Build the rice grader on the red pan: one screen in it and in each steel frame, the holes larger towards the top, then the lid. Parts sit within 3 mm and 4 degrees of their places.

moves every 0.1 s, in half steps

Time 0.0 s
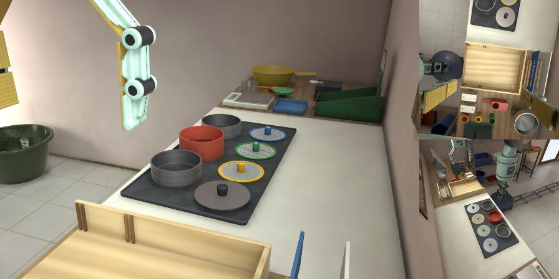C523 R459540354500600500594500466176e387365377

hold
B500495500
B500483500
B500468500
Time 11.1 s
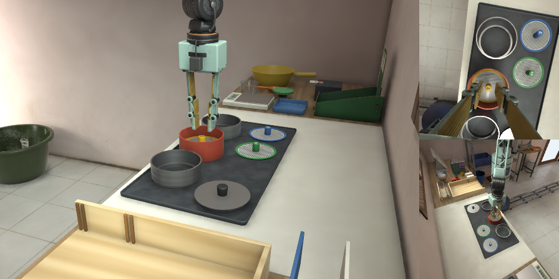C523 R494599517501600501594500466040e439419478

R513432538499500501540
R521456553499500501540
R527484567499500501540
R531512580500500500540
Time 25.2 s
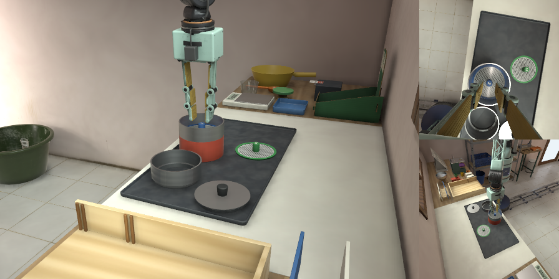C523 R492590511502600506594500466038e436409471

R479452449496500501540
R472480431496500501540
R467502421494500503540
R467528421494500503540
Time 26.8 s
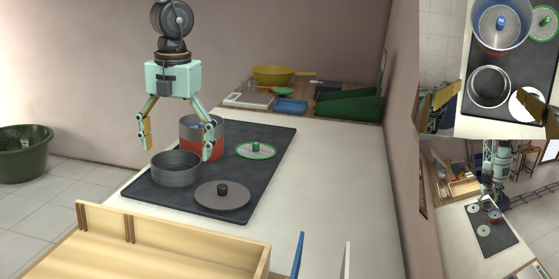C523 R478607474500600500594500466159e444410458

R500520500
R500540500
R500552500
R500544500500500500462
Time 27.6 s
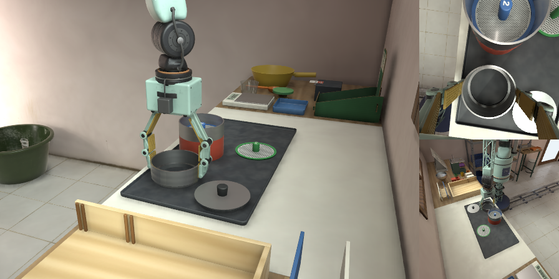C523 R478618474500600500594500466136e449419460

hold
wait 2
R501488501
R503472503
R501446504
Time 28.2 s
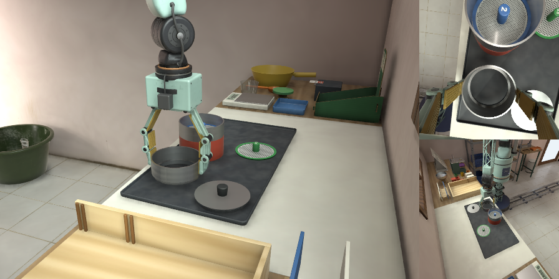C523 R478615475500600500594500466136e448417460

R500426506
R502408507
R503402508
R506406514
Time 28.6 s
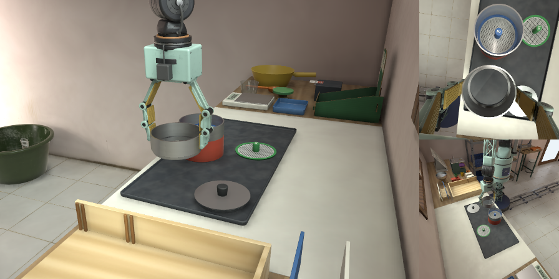C523 R478595476501600501594499466136e439403456

R507414521
R516436538
R525456558
R531480577
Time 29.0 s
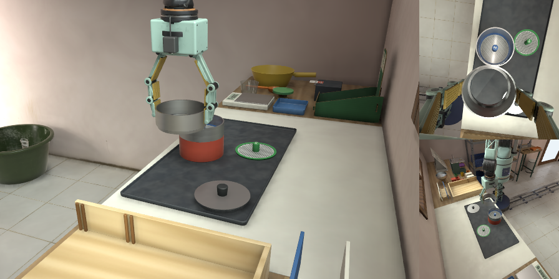C523 R482583485500600500594500466136e432395456

R536494590
R538506593
R537512591
R535518584
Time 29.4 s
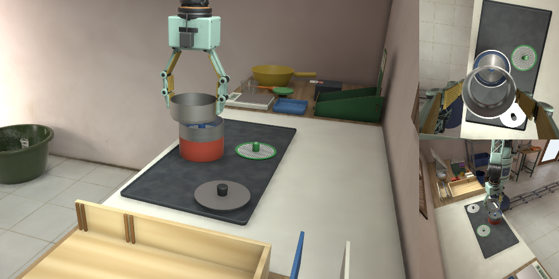C523 R489584504499600499594501466136e432402467

R528524574
R522524555
R515518534
R507508515
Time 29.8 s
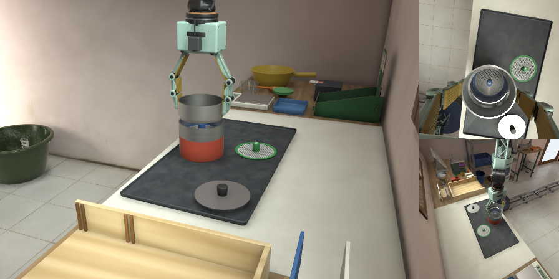C523 R493587514499600499594500466136e434410474

hold
hold
hold
R499506499
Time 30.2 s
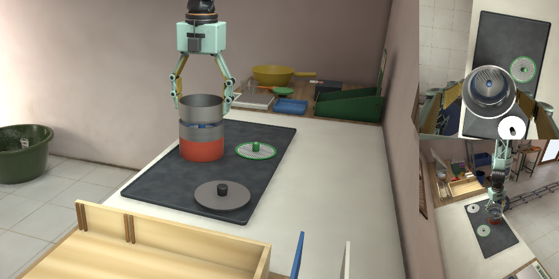C523 R493588514500600500594500466136e434409474

R499514499
R499518499
R501516499
R501514499
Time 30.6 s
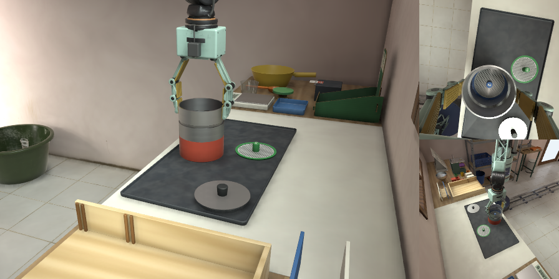C523 R493591514500600500594500466136e435411474

R500512500
R500510500
R500508500
hold
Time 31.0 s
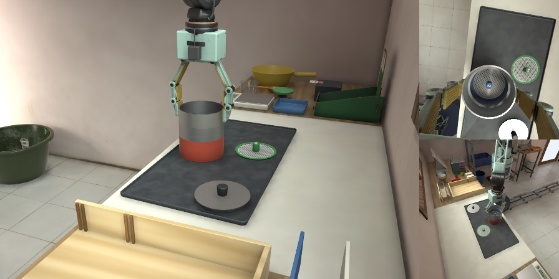C523 R493593514500600500594500466136e436413475

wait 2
R500502500500500500516
R500500500
hold
R500496500
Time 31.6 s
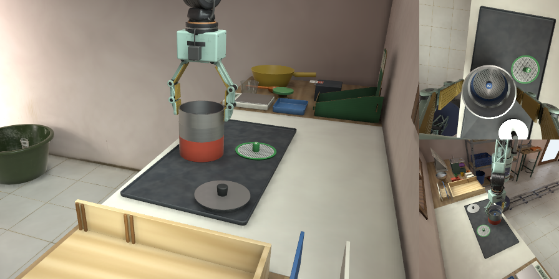C523 R493593514500600500594500466152e436413475

R500486500
R500470500
R500446500
R506426500500500500460
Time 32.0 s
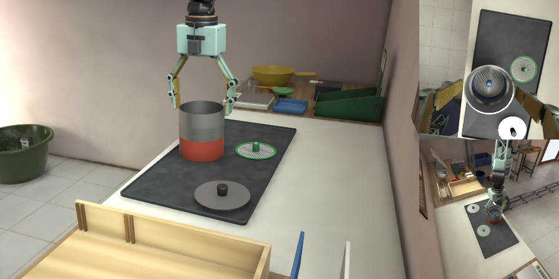C523 R493588514500600500594500466152e434409473

R518422501500500500460
R537436502500500500460
R562460505499500501460
R584480506499500501460
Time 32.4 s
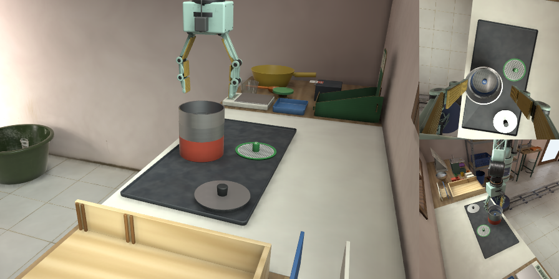C523 R500574515501600501594500466123e432404469

R599496507499500501460
R606504505500500500460
R603510505501500499460
R592520505501500496465
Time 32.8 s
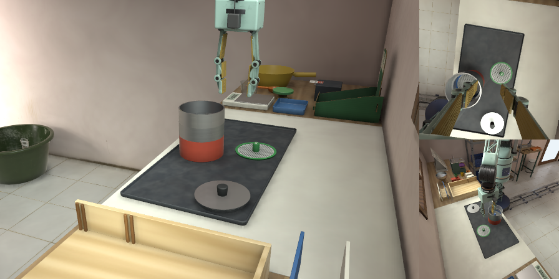C523 R521573516498600500594501466065e442416469

R574542504
R552564503
R534588502
R521600501
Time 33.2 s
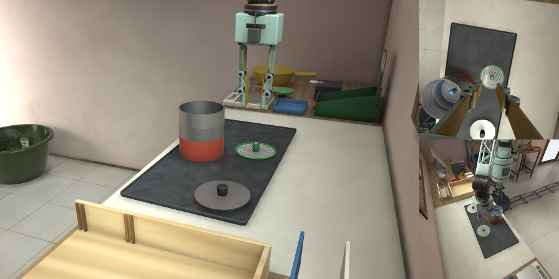C523 R532582517499600500594501466044e451430470

R514602503
R510592501
R508568500
R506544500
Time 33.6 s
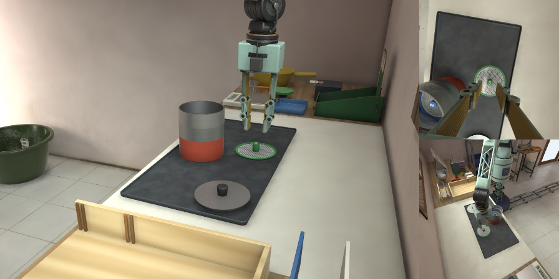C523 R535601517499600500594501466044e456443472

R503520500
hold
hold
R500500500
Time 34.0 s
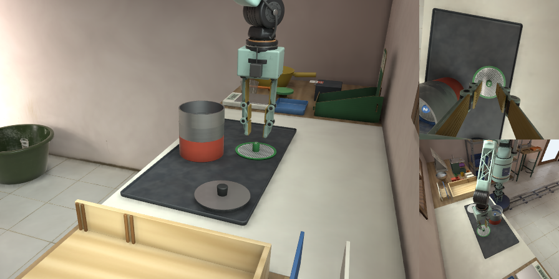C523 R535605517501600500594500466044e456445473

R500506500
R500524500
R501544501
R501556501
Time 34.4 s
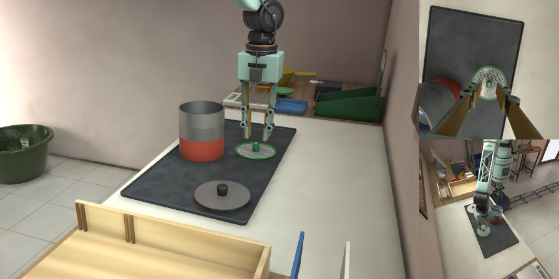C523 R535610517500600500594500466044e457448473

R501550501500500500460
R499532499500500500460
R500516500500500500460
R500502500501500499460
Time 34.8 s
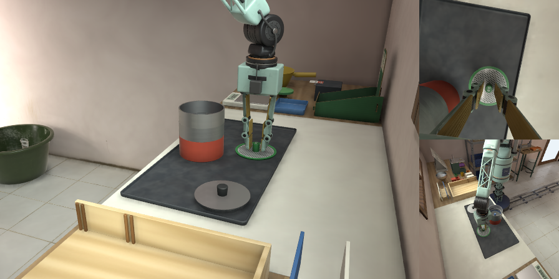C523 R536617517500600500594500466027e459454474

R500500500
hold
hold
hold
hold
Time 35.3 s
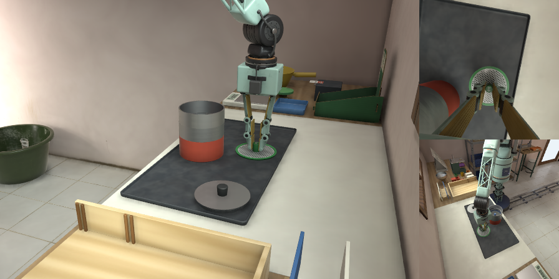C523 R536617517500600500594500466021e459453474

R500486500
R497470500
R496440499
R494416500
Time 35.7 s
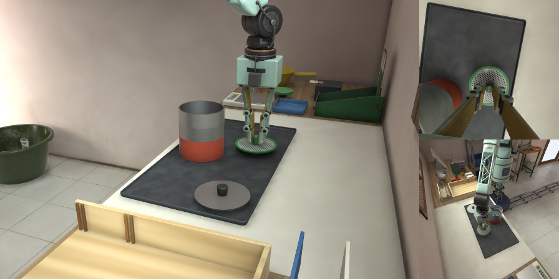C523 R535609517501600501594499466021e457448473

R493396499
R492388500
R492388500
R489390500
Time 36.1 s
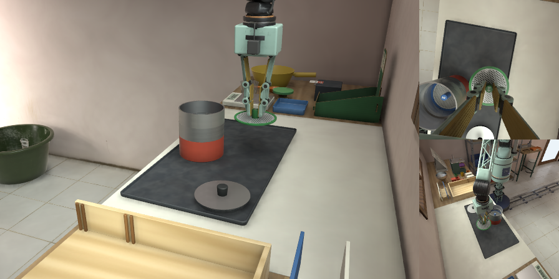C523 R533587517502600501594499466021e451432470

R476404499
R458422498
R431452497
R409476496
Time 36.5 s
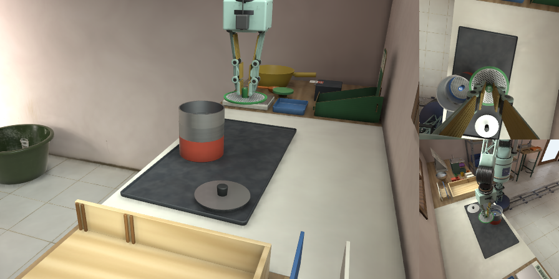C523 R523573516502600501594499466021e443417468

R394498495
R392510493
R399518495
R409520496497500506500
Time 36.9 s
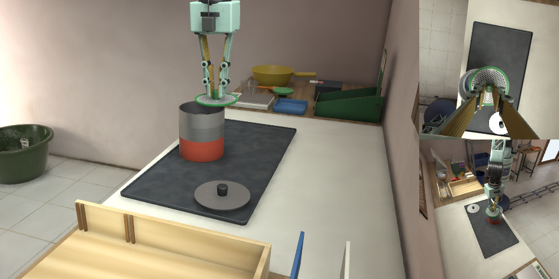C523 R501575515502600501594498466021e433405469

R432518496
R455512498
R480506500
R494502500
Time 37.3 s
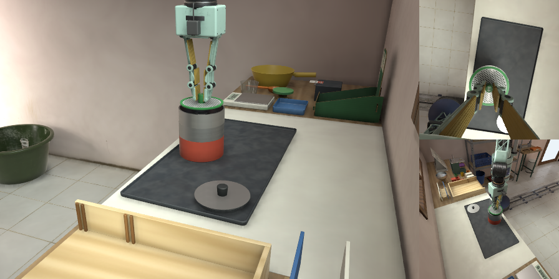C523 R493577515501600500594499466021e430402471

hold
hold
R501506499
R500514497
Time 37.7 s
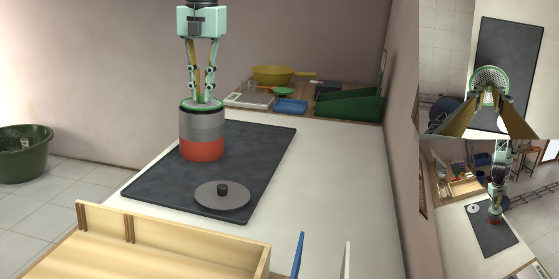C523 R493578514500600500594500466021e430403471

R500520497
R499522499
R500532500
R500542500
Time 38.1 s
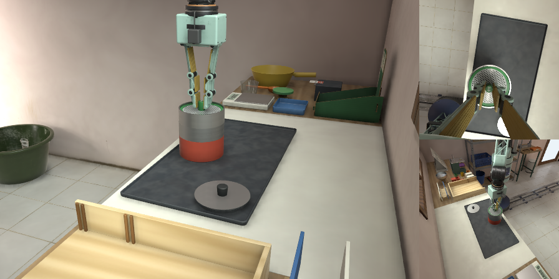C523 R493584514500600500594500466021e432406472

R500540500
R500530500501500499500
R500518500
R500512500
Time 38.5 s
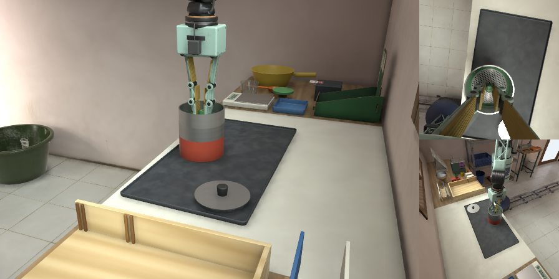C523 R493590514500600500594500466021e435410474

hold
hold
R500502500500500500517
R500500500
hold
